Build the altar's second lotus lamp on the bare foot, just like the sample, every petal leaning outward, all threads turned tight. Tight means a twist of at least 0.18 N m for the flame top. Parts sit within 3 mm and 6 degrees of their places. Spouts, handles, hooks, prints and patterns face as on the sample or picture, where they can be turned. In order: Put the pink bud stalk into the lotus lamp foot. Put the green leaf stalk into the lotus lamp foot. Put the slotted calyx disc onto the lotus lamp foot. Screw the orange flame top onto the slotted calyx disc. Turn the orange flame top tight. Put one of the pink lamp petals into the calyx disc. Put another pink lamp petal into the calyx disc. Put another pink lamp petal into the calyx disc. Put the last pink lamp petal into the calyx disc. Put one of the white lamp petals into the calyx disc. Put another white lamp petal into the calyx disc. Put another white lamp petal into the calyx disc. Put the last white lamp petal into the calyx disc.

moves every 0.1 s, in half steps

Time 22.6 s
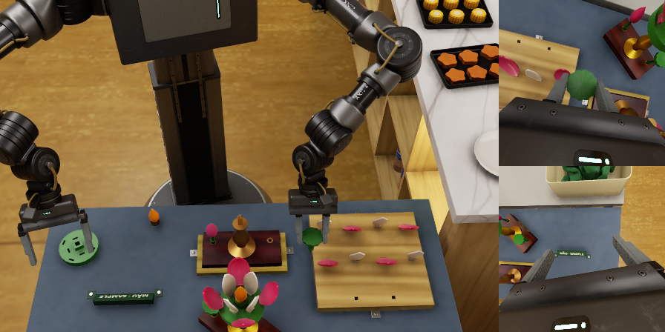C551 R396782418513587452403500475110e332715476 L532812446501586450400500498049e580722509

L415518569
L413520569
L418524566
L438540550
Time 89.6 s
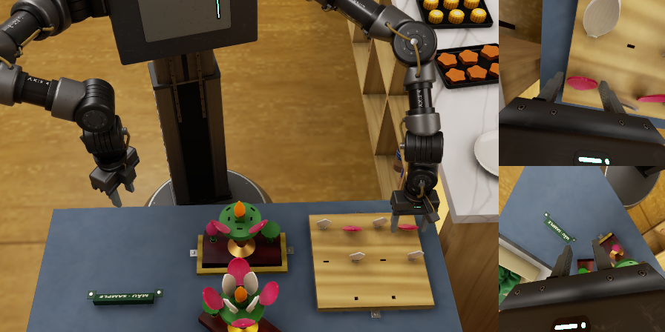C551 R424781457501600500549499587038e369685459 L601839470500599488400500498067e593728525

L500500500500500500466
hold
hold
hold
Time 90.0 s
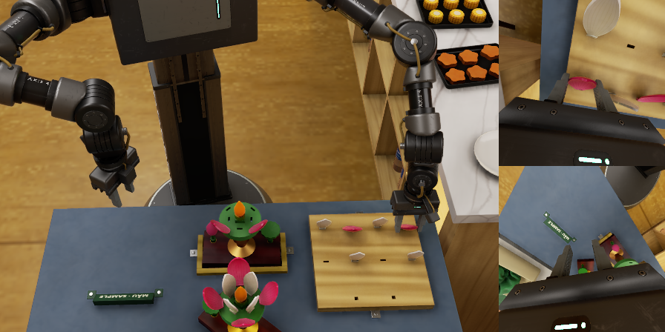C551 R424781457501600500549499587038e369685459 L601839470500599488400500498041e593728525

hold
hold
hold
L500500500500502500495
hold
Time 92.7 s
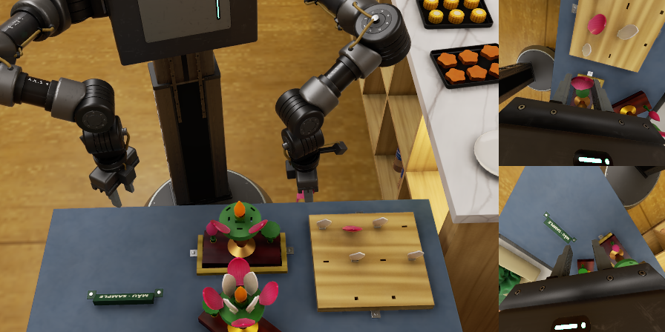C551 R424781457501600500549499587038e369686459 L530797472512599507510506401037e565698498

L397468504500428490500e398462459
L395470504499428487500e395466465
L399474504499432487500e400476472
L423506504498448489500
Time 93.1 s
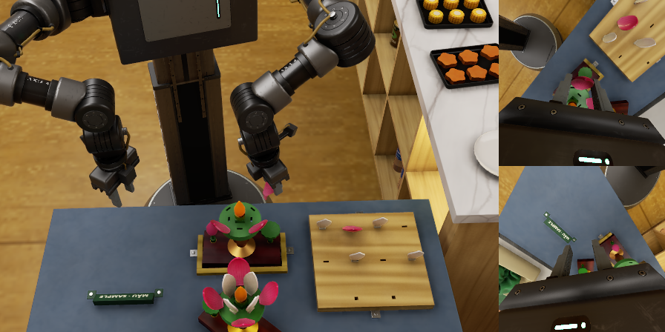C551 R424781457501600500549499587038e369685459 L509791473515598513557502418037e543691490

L452534504497466493500
L477548501498482498500
L496544499
L502526500
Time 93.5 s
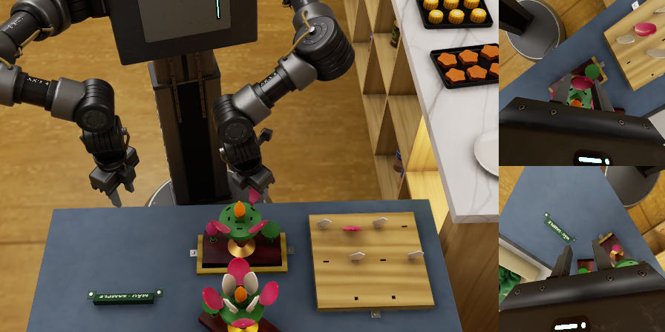C551 R424781457501600500549499587038e369686459 L502799473516598515569500428037e536699487

hold
L498500502
hold
L500500498
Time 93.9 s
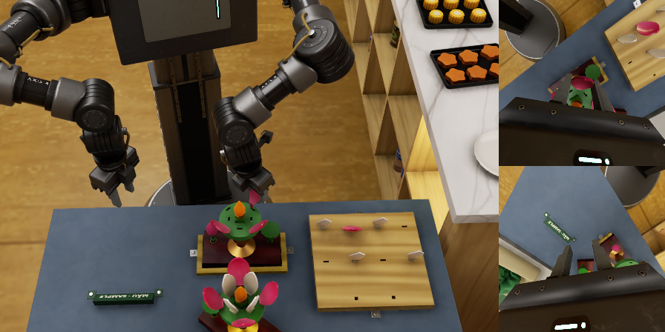C551 R424781457501600500549499587038e369686459 L502800473516598515569500428037e536700487

L503502497
L501504496502500498500
L500508498
L500512500
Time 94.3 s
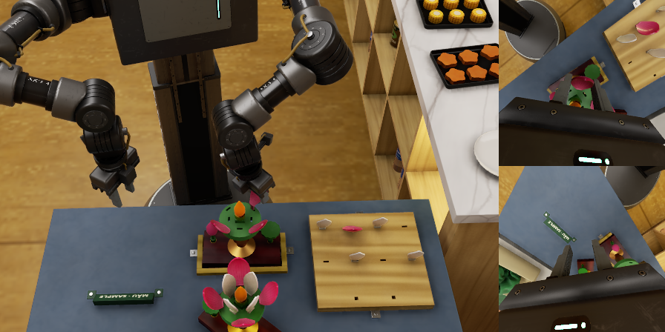C551 R425781457501600500549499587038e369686459 L502801472517597516569500428037e535700487

L498520500
L497528497
L495528497
L495522497
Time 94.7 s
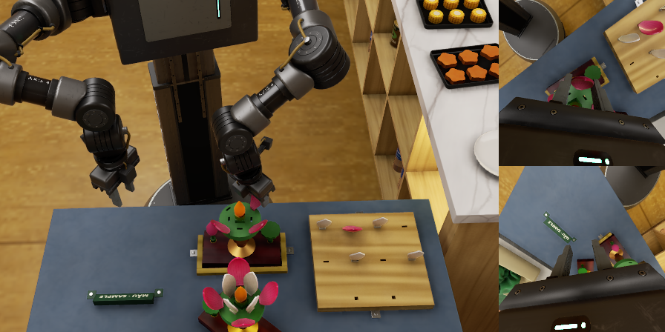C551 R425781457501600500549500587038e369686459 L502805472517597516569500428037e534704487

hold
hold
hold
L497510497
L496506499500500502525
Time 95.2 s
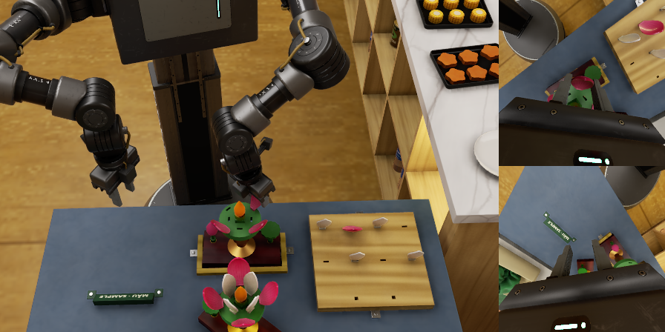C551 R425781458501600500549500587038e369686459 L502805472517597516569500428037e534704487

L498506500
hold
hold
L500498500
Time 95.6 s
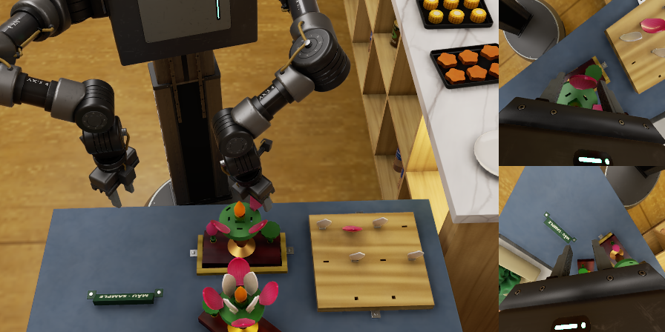C551 R424781457501600500549499587038e369686459 L502806472517597516569500428062e534704487

hold
hold
hold
L498476498
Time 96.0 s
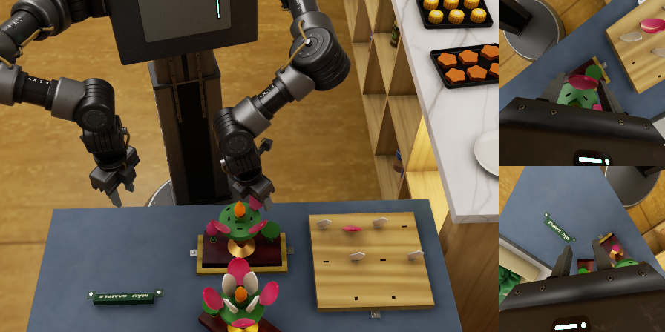C551 R424781457501600500549499587038e369686459 L502806472516597516569500428062e534704487

L498454498500504500505
L511436496501518504500
L528440496502534509500e530438513
L550466495502554511500e548450517
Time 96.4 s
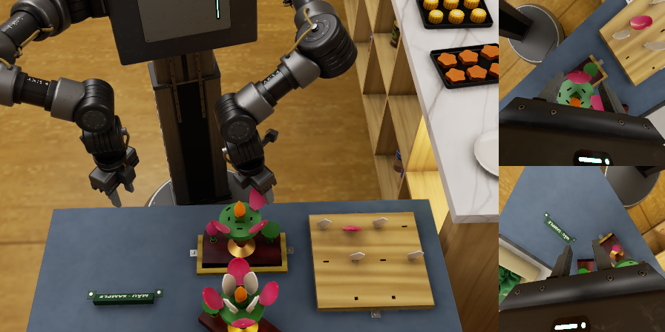C551 R424781457501600500549499587038e369686459 L504795471516598514560502420067e538695488

L564502500501568513500
L572522499503574515500
L574526498501576513500
L574524500499576512500
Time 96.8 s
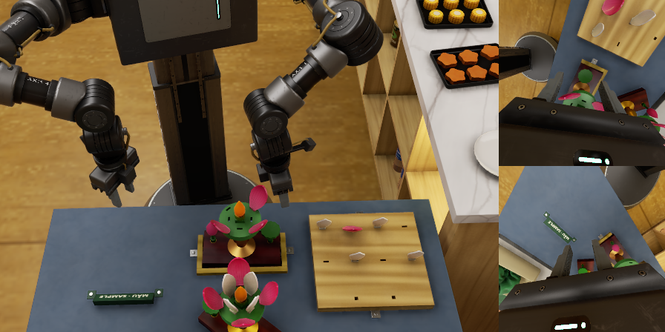C551 R425781457501600500549499587038e369686459 L518797471512599509513507401067e551692492

L571524501498576510500e574510528
L571524501498576510500e571520530
L570526499498578508500e576530535
L574526500497578505500e579532542
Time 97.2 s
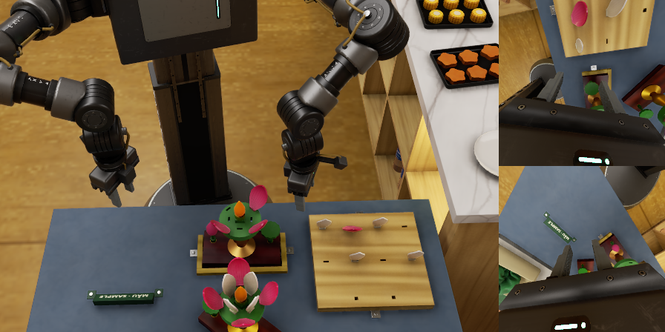C551 R424781457501600500549499587038e369685459 L533802471508600502459505409067e566695499

L574524500495578505500e574532545
L572526499495576503500e573536549
L572528499495578503500e567534550
Re498500500 L572538499494578501500e561542550
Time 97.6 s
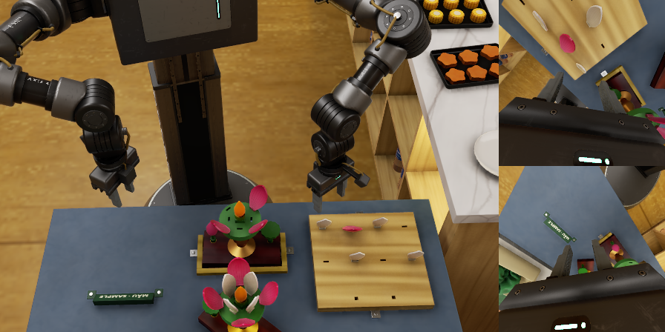C551 R425781457501600500549499587038e369685459 L546807471505600496421501438067e581703509

Re498502500 L570550497492576500500e549544546
L562570497492568498500e540560542
L552582497494556499500e523564527
L535594498496538499500e504566511
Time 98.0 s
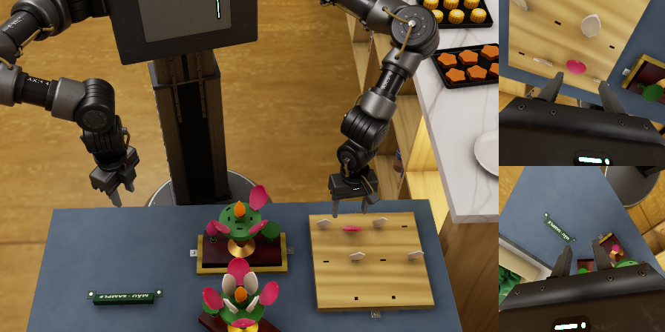C551 R424781457501600500549499587038e369686459 L561821470501599490401500489067e589714516

L517594496496522499500e491568502
L505578497e489570504
L500556498
L498528498
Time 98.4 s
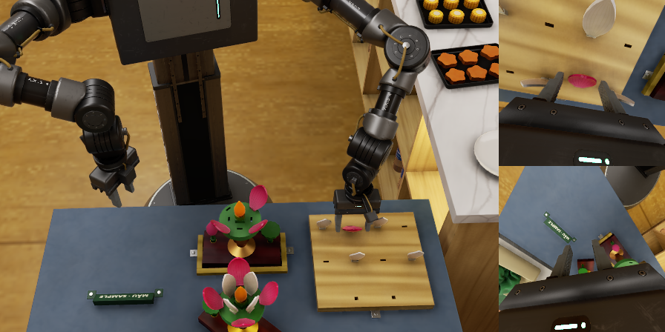C551 R424781457501600500549499587038e369686459 L564836469500599489400500498067e587727517

hold
hold
hold
hold
L500500500500500500467
